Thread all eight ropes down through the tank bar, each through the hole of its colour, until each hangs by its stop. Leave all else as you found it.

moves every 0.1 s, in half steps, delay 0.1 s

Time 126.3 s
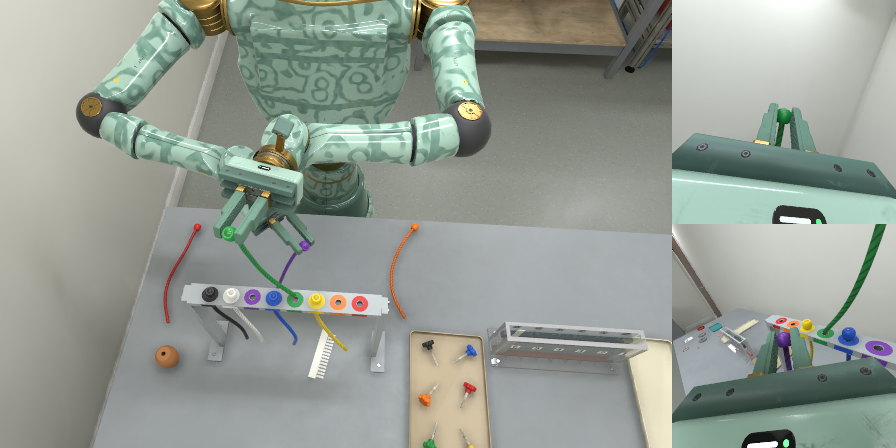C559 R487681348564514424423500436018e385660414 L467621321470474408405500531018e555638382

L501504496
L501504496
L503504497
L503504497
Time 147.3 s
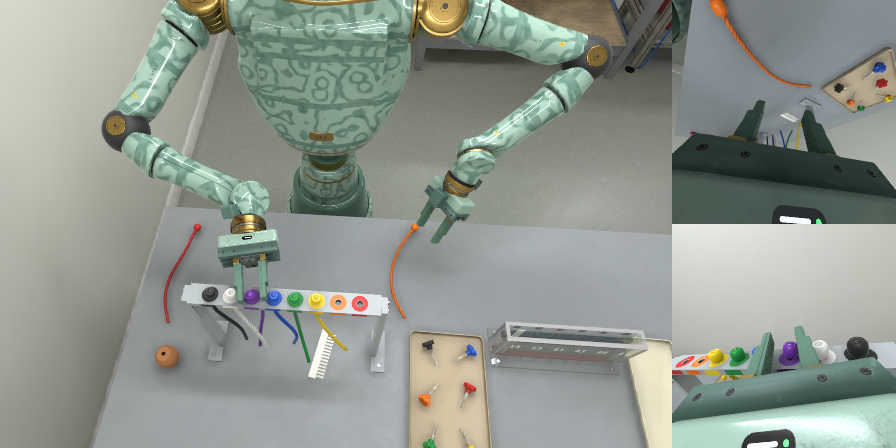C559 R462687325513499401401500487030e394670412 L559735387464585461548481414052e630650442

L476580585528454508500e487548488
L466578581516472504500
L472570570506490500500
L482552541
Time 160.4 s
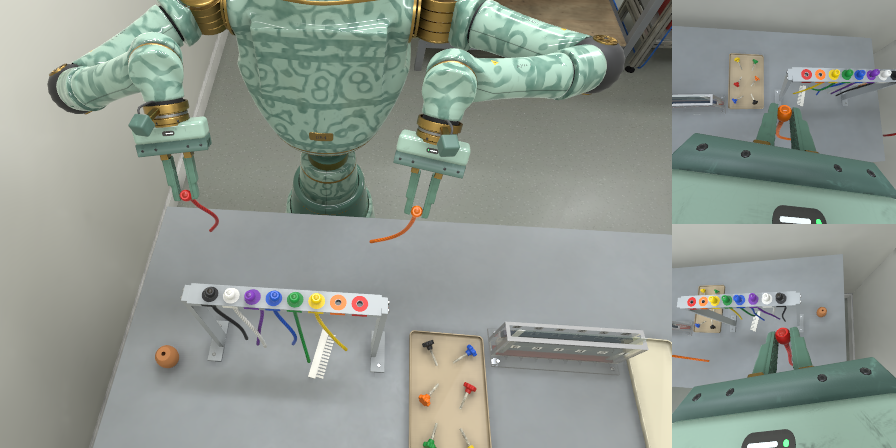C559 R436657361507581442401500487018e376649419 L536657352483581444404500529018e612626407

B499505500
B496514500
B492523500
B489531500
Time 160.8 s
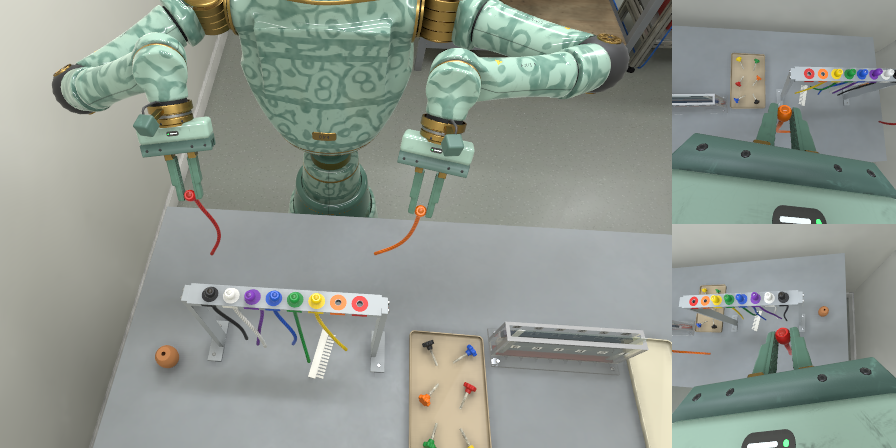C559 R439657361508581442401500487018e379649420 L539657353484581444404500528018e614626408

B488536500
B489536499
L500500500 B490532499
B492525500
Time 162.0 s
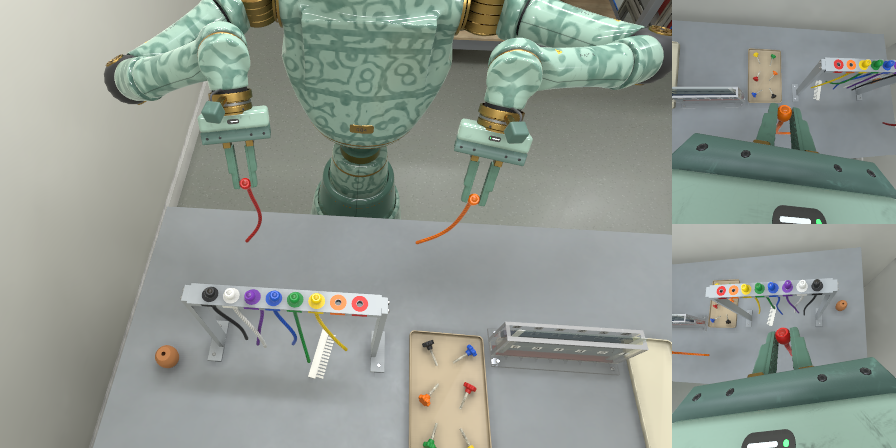C559 R461657367507581442401500487018e401649426 L561657358483581444404500529018e636626413

hold
hold
hold
hold
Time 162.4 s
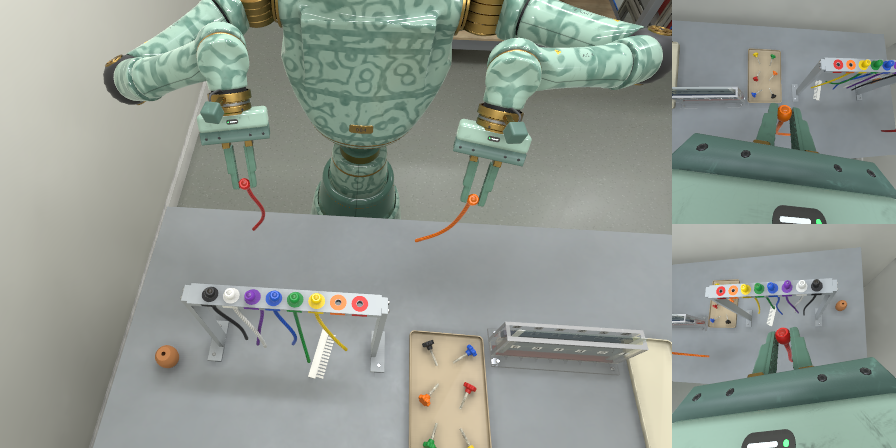C559 R461657367507581442401500487018e401649425 L561657358483581444404500529018e636626413

hold
hold
hold
hold
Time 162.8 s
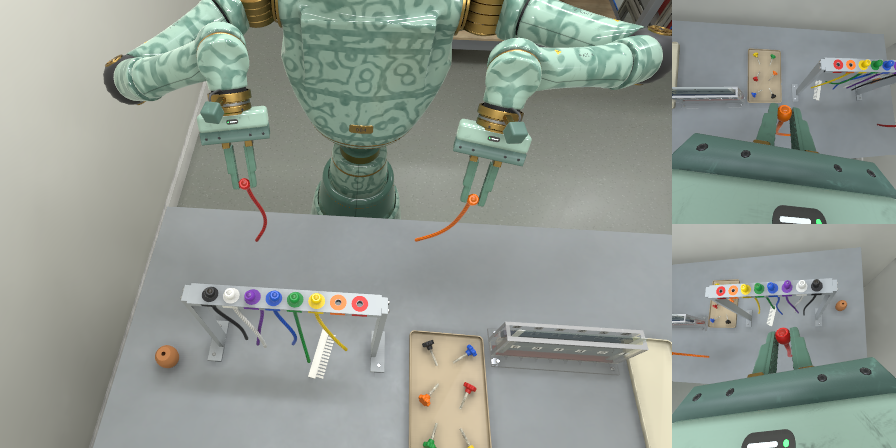C559 R461657367507581442401500487018e401649425 L561657358483581444404500529018e636626413

hold
hold
hold
hold
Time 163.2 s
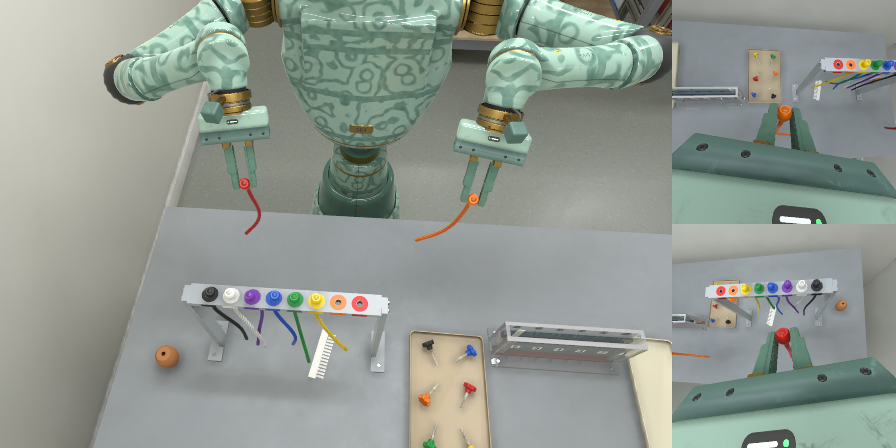C559 R461657367507581442401500487018e401649425 L561657358483581444404500529018e636626413

hold
hold
hold
hold
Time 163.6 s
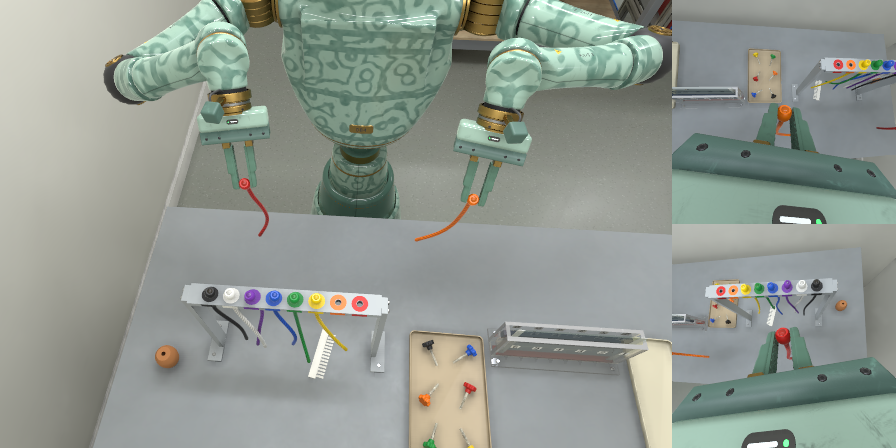C559 R461657367507581442401500487018e401649425 L561657358483581444404500529018e636626413

hold
hold
hold
hold
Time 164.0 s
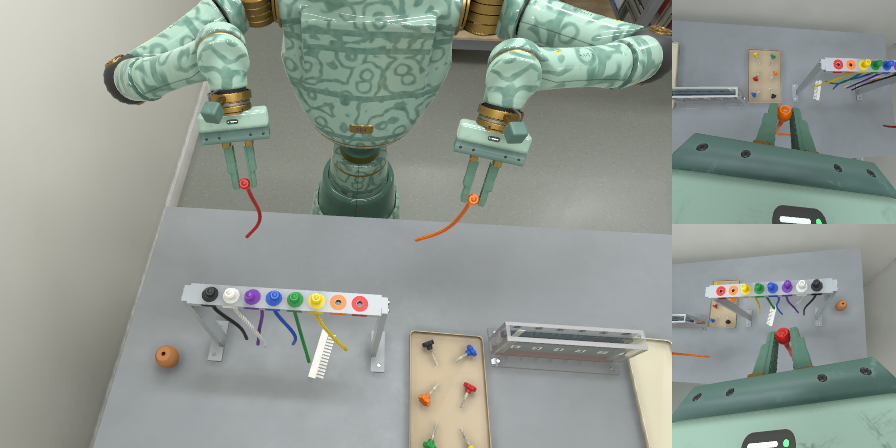C559 R461657367507581442401500487018e401649425 L561657358483581444404500529018e636626413

hold
hold
hold
hold
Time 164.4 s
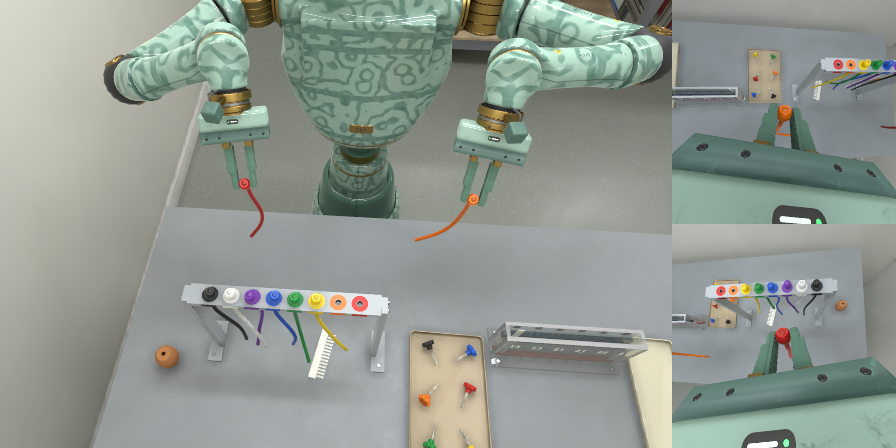C559 R461657367507581442401500487018e401649425 L561657358483581444404500529018e636626413

hold
hold
hold
R507502498496498499500 L496492499
R518508493491494497500 L490482493497500500500
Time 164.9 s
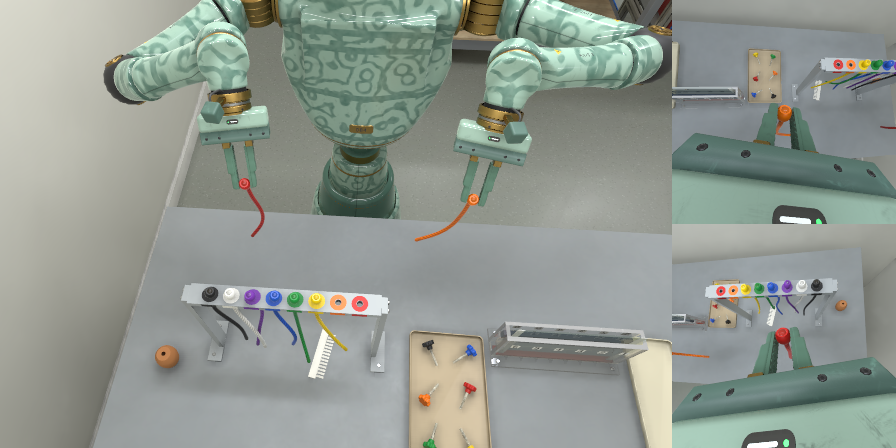C559 R461657367507581442401500487018e401649425 L561657358483581444404500529018e636626413

R534518485484488493500 L480464486493500502500
R548526476477484489500 L470450479492500503500
R567534465469476484500 L457430472489500503500
R583542457461472482500 L447414466487500504500
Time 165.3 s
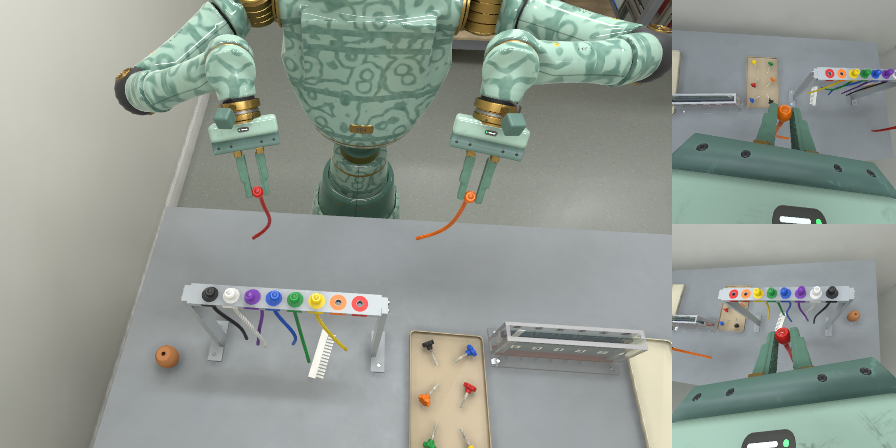C559 R468661364516574435402503479018e404658425 L557650355483579441404500529018e633623410

R587544462457470481500 L444408463485502505500
R589542469456470480500 L446408461485502505500
R589540472456470480500e545594549 L444410463483500506500
R587542470456470482500e546578544 L443412461483500506500
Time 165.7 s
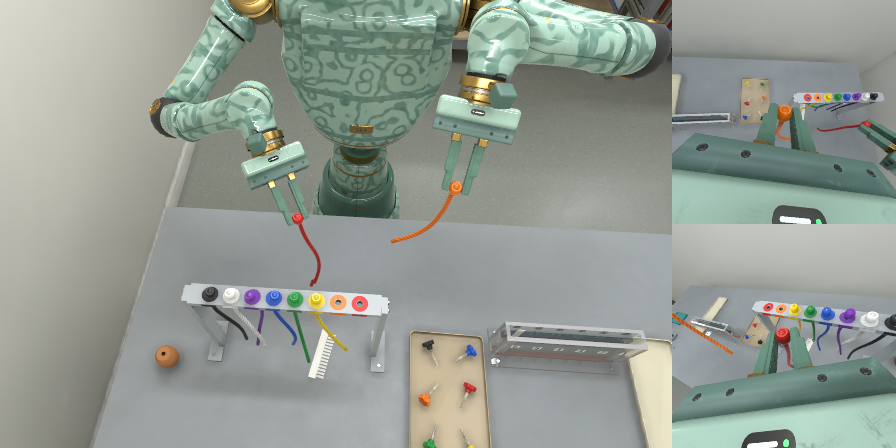C559 R486670355540550423410506457018e413681431 L545631347480572434404500529018e621615404

R579538473460472484500e539556532 L440418459483500506500
R566534478466476484500e529536519 L434424456485500505500
R548524485476484488500e516516507 L428432453485502505500
R530514492484490493500 L426440450485502505500
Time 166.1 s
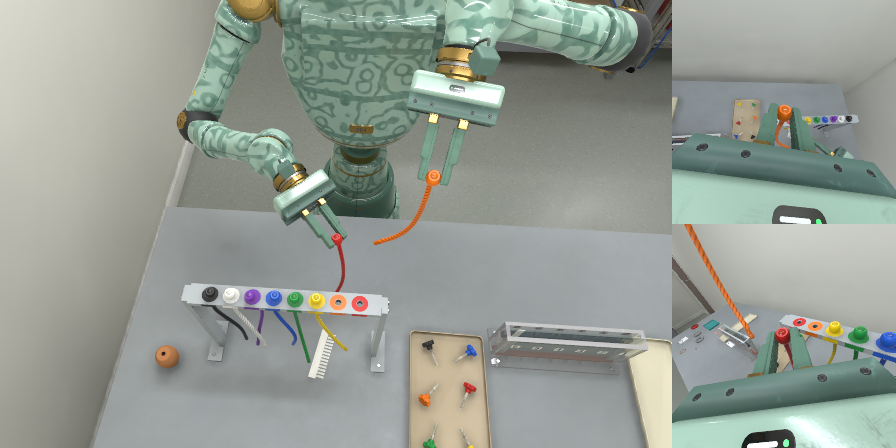C559 R503679349560521423421502439018e421693437 L532614338478564427404500529018e607607399

R514506497 L428450453486500506500
R504502499499498499500 L433460457487500504500
L441468460489500503500
L450474466489500503500
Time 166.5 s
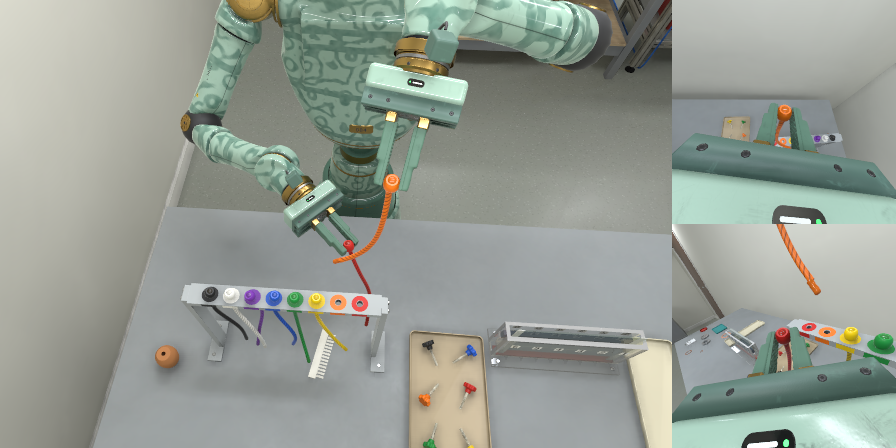C559 R507681347564514425424500435018e423694437 L517603327476557422404500530018e589604396

L461478474
L471482481494500503500
L481488488
L489494492496502501500
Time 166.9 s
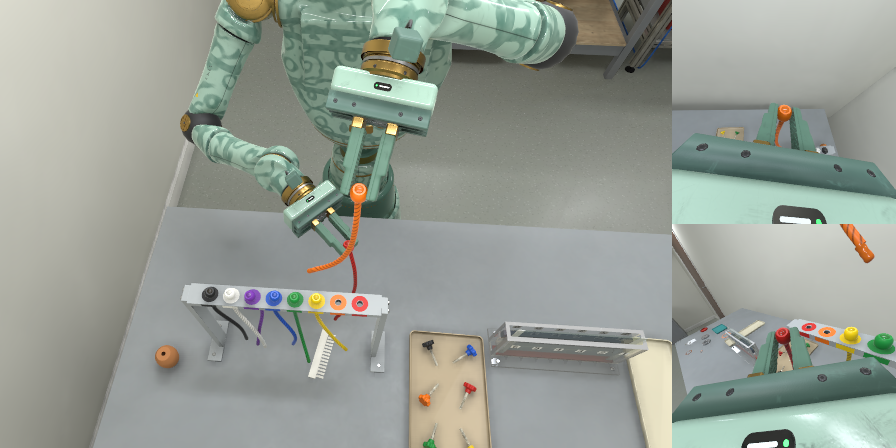C559 R507681347564514425424500435018e423694437 L508598321475553419404500530018e578603396

hold
hold
hold
hold
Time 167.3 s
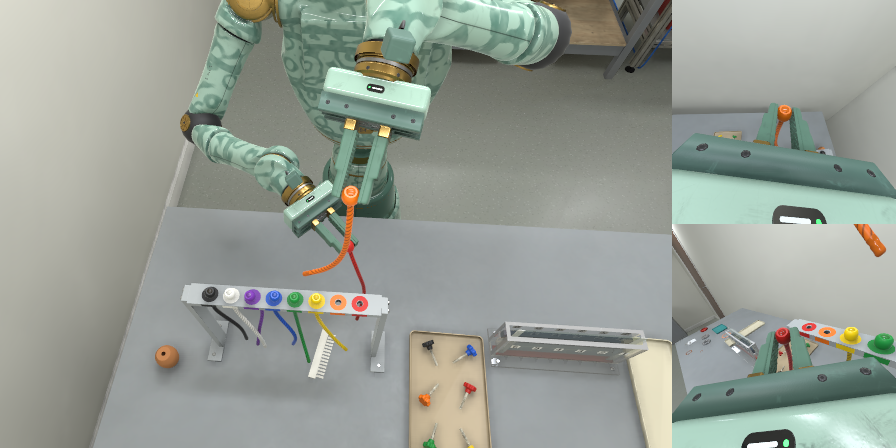C559 R507681347564514425424500435018e423694437 L506597320474551418405500530018e576603396

hold
hold
hold
hold
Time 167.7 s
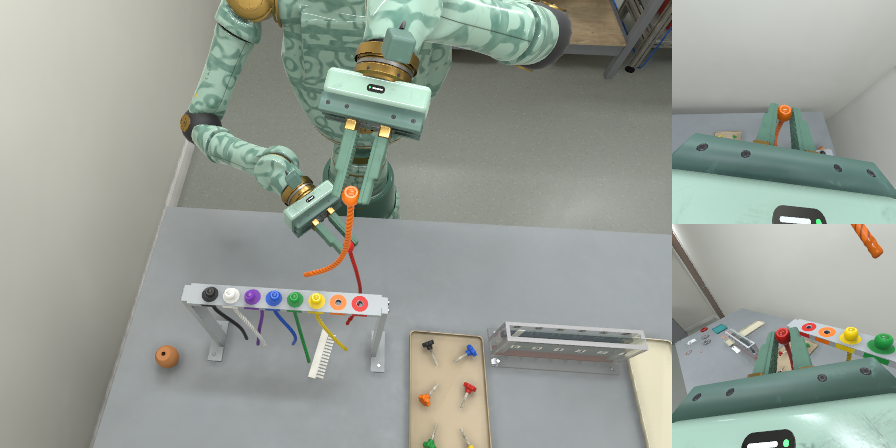C559 R507681347564514425424500435018e423694437 L506597320474551418405500530018e576603396

hold
L499498501
hold
hold
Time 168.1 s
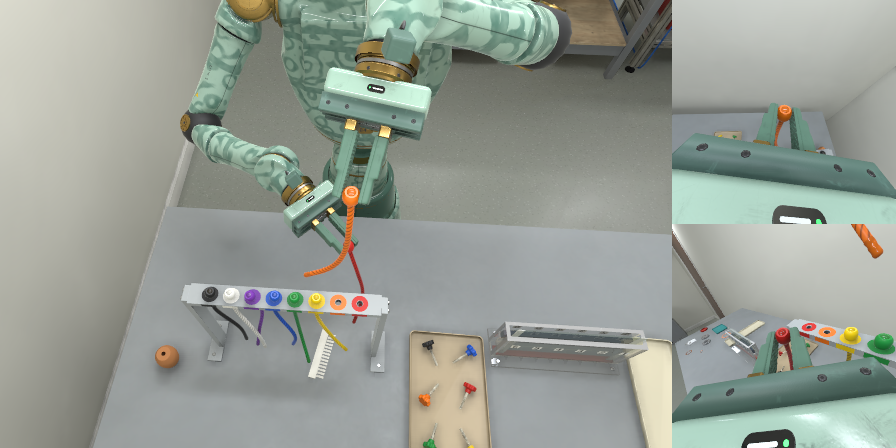C559 R507681347564514425424500435018e423694437 L506597320474551418405500530018e576603396

hold
hold
hold
hold
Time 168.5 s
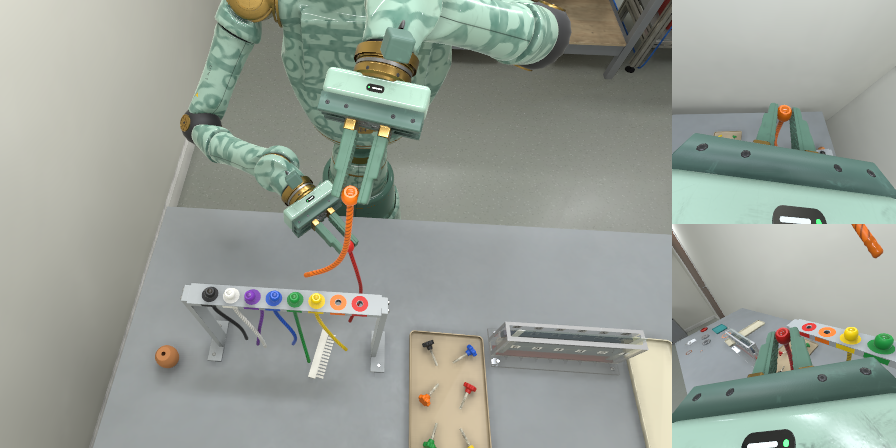C559 R507681347564514425424500435018e423694437 L506597320474551418405500530018e576603396

hold
hold
hold
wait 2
L501502501
